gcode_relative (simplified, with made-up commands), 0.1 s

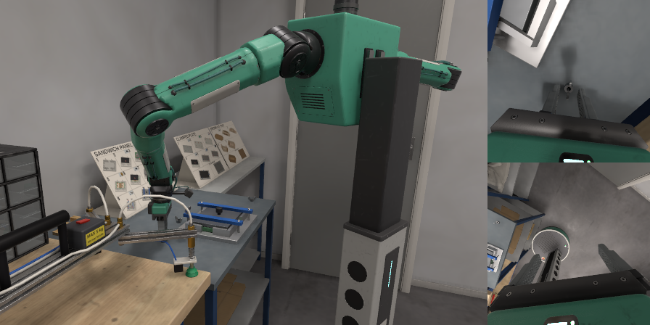R 285 -487 462, 0 0 -100, -35 -94 0, 110. L 406 453 31, -1 0 -100, -78 63 0, 34. Base. Camera -576 971 550, 72 -65 -24, -67 -75 2

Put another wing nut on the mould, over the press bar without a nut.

T2 G91 G1 X-0.1 Y0.1 Z-4.1 A0.1 B0.1 C-0.1 S34.0
